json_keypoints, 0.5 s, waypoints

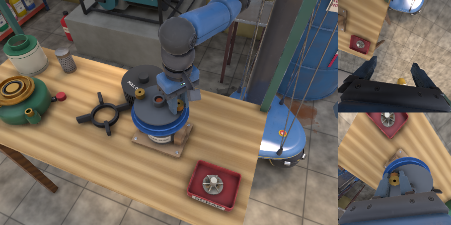R 550 -413 182, 0 0 -100, 66 -75 0, 27. L 638 -38 327, 0 0 -100, 0 100 0, 94. Base. Camera 973 -351 716, -59 -13 -80, -15 99 -4
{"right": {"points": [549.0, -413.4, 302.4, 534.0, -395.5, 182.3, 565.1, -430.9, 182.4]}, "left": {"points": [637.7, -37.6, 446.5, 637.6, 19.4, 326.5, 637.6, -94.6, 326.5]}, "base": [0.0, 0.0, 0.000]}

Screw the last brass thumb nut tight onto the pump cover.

{"right": {"points": [549.3, -413.6, 301.9, 546.7, -404.2, 181.9, 550.8, -423.8, 181.9]}, "left": {"points": [637.6, -38.1, 446.5, 637.5, 18.9, 326.5, 637.5, -95.1, 326.5]}}
